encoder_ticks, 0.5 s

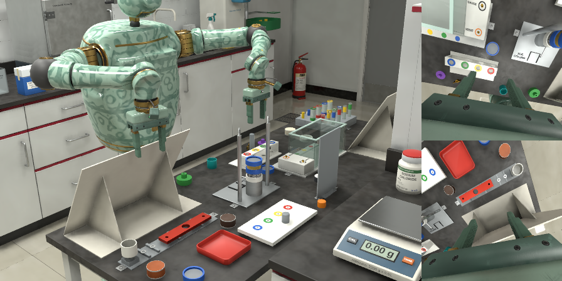R joints 109 57 -103 94 130 -105 84, 502 -342 277, 0 0 -100, -25 -97 0, 67. L joints 104 52 -107 112 117 -92 86, 447 242 212, 1 -1 -100, 0 -100 1, 67. Torso joints 341. Base. Camera 1520 -1208 794, -63 69 -35, 75 66 -3
3291,2702,878,3123,3525,850,3004,67,3232,2640,832,3320,3384,996,3032,67,341,0,0,2048

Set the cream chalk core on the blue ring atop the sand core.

3291,2701,878,3123,3524,850,3004,67,3174,2867,828,3345,3313,1018,2834,64,341,0,0,2048
